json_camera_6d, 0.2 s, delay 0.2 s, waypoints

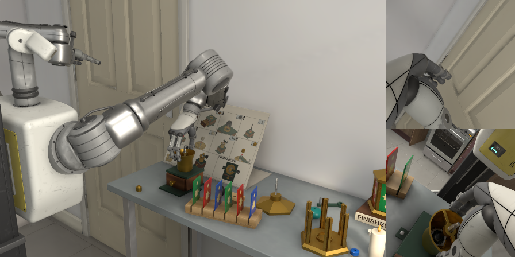R -32 92 1538, 1 95 30, -64 24 -73, 61, tips 12 9 134, 26 87 136, 7 86 135, -11 46 60. L -426 -287 1785, 64 9 76, 73 23 -64, 104, tips 9 10 133, 25 -112 135, 7 -113 135, -11 -113 131. Base. Camera 690, 0 -95 -31
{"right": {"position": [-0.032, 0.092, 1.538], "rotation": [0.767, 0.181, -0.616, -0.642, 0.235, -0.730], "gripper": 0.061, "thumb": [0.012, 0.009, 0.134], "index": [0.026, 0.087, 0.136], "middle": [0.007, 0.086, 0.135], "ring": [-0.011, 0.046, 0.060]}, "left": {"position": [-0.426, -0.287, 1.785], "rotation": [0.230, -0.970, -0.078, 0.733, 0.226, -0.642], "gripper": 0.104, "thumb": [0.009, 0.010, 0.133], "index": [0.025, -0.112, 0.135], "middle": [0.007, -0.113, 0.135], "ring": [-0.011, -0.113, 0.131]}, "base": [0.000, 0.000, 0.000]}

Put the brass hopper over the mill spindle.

{"right": {"position": [-0.033, 0.082, 1.535], "rotation": [0.766, 0.182, -0.616, -0.642, 0.238, -0.729], "gripper": 0.077, "thumb": [0.011, 0.001, 0.133], "index": [0.026, 0.097, 0.136], "middle": [0.007, 0.097, 0.135], "ring": [-0.011, 0.045, 0.065]}, "left": {"position": [-0.426, -0.287, 1.785], "rotation": [0.231, -0.970, -0.080, 0.732, 0.227, -0.642], "gripper": 0.104, "thumb": [0.009, 0.010, 0.133], "index": [0.025, -0.112, 0.135], "middle": [0.007, -0.113, 0.135], "ring": [-0.011, -0.113, 0.131]}, "base": [0.000, 0.001, 0.000]}
